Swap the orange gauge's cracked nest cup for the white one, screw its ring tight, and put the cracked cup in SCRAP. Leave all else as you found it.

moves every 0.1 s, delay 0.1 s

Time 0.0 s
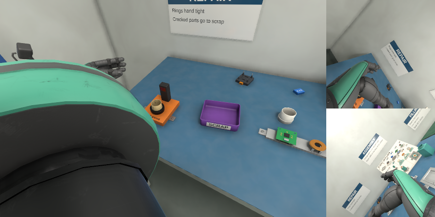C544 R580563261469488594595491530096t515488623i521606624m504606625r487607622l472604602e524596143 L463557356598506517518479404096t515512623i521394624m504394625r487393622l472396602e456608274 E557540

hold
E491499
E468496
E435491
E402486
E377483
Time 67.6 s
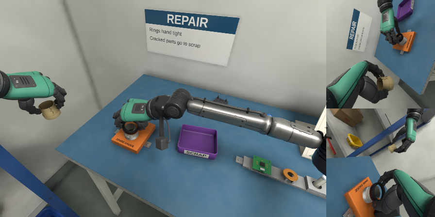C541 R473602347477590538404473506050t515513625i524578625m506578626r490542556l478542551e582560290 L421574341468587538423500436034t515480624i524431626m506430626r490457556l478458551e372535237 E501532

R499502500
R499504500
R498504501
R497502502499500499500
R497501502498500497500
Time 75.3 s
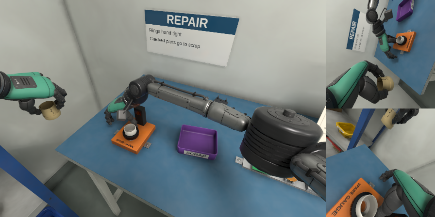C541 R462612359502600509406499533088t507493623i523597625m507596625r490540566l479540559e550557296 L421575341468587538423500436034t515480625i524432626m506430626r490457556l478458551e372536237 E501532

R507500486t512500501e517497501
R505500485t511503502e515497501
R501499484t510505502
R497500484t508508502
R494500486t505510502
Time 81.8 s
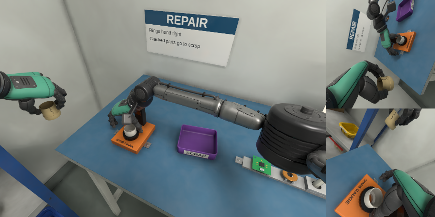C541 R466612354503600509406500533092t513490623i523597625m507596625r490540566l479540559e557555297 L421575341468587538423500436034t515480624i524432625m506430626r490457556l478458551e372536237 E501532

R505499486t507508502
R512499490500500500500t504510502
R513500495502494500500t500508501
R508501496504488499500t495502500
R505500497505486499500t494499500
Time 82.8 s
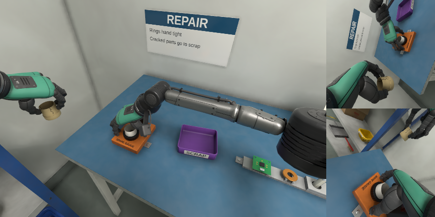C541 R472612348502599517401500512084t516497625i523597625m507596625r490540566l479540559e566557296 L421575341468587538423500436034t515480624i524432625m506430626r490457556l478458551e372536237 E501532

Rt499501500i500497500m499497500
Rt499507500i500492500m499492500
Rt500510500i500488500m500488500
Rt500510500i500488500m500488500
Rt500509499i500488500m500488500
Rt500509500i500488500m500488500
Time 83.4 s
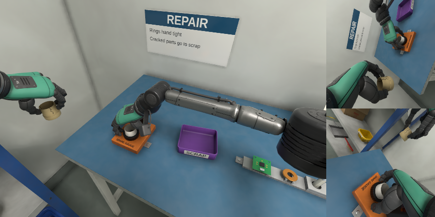C541 R472612348501599517401499512062t515507625i523586625m506584625r490540566l479540559e566557296 L421575341468587538423500436034t515480624i524432625m506430626r490457556l478458551e372536237 E501532

Rt500509500i500488500m500488500
Rt500498500i500489500m500501500
Rt501510499i500497500m500495498r500500499l500500499
Rt501524496i499493499m500489496r500500497l500500497
Rt502534493i499488498m500484495
R501501500500504499500t502531493i499486497r500500497e502495501
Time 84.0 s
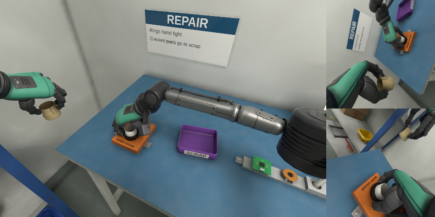C541 R471611348501599517401499512052t515512624i524579626m506579626r490540565l479540558e566557296 L421575341468587538423500436034t515480624i524432625m506430626r490457556l478458551e372536237 E501532

R501501500500509499500t502532493i499483497m500481495r500500497l501501498
R501501500500511499500t503532492l501501498 Lt502484496m500508497
R501501501500512500500r500500497l501501498
R501501501500512500500t507533492r500500497l500500498
R501501501500511499500
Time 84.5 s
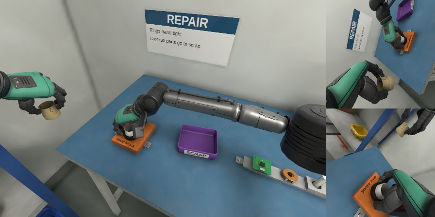C541 R471611348503599516403499526050t512514624i525578625m507579626r491540560l479541555e568555296 L421574341468587538423500436034t515480624i524432625m506430626r490457556l478458551e372536237 E501532

R501501501501511499500m498480494r499501497l500500498
R500501501501512499500
R501501501500509499500
R501501501500506499500t509533492r500501499l500501499
R501501501500505499500
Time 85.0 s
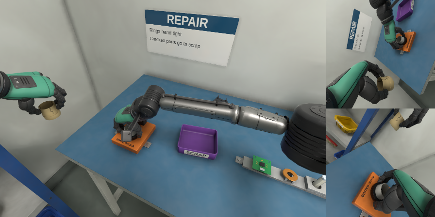C541 R471611348506599516410499543050t512514624i525578625m506579626r490541557l479541552e567555296 L421574341468587538423500436034t516480624i524432625m506430626r490457556l478458551e372536237 E501532

R501501501500505499500
R501501501500505499500t509533492i496484497r500502499
R501501501500505499500
R501501501500505499500
R501501501500505499500
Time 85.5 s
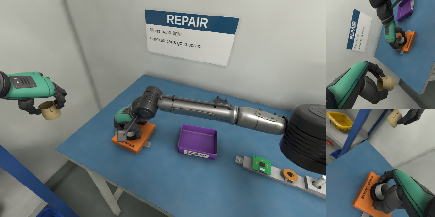C541 R471611348507599515413499549050t514514624i524578625m506579626r490542556l478542551e567555296 L421574341468587538423500436034t516480624i524432625m506430626r490457556l478458551e372536237 E501532

R501501501500505499500
R501501501500505500500
R501501501500505500500t510533492
R502501501500506499500e498496501
R500500500500500500500t512533492
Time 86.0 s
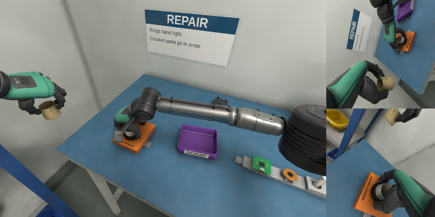C541 R471612348508599514416499555050t512513624i524578625m506579626r490543556l478542551e566555296 L421574341468587538423500436034t516480624i524432625m506430626r490457556l478458551e372536237 E501532

hold
hold
hold
hold
Rt510527495i498487498m500485496
Rt504511499i499495500m500494499
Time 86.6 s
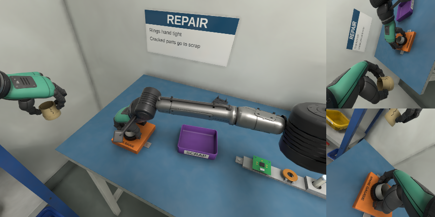C541 R471612348508599514415499553051t513513624i524578625m506579626r490543556l478542551e566555296 L421575341468587538423500436034t516480624i524432625m506430626r490457556l478458551e372536237 E501532

Rt500499500i500501500m500501500
Rt500499500i500501500
Rt501499500i500502500m500501500
Rt501498500i500502500m500502500
Rt501495500i500505500m500505500r500499501l500500501
Rt502491499i499512500m500510499r500498504l501498503
Rt502491500i499517500m500510500
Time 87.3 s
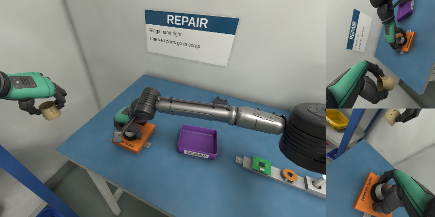C541 R471612348508599514416499554060t513508624i524582625m506584626r490542556l478542552e566555296 L421575341468587538423500436034t516480624i524432625m506430626r490457556l478458551e372536237 E501532

Rt502495500i499516499r500499507l501497504
Ri500506500m500502500r500499505l500499505
Ri500496500r500499504 Lt500483497i498507498
R500498500r500500502
R500489500i500495500r500500502l500500502
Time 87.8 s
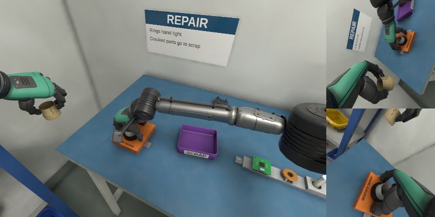C541 R471612348508599514416499555077t515501624i523595625m506592626r490540564l479539558e566555296 L421575341468587538423500436034t515480624i524432625m506430626r490457556l478458551e372536237 E501532

R500477500
R501466500
R501457500
R509455499
R519456499501500499500
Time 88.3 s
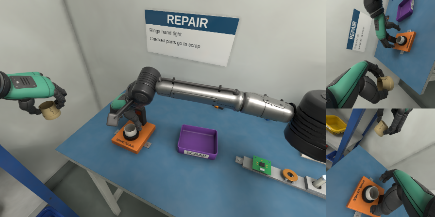C541 R472595347508599515416499554076t515501624i523592625m506592626r490540566l478539560e567549297 L421575341468587538423500436034t515480624i524432625m506430626r490457556l478458551e372536237 E501532

R532466498502501498500
R542476496503502497500
R547483496504502497500
R549485497504502497500e539490485
R549486496503502496500e539489482
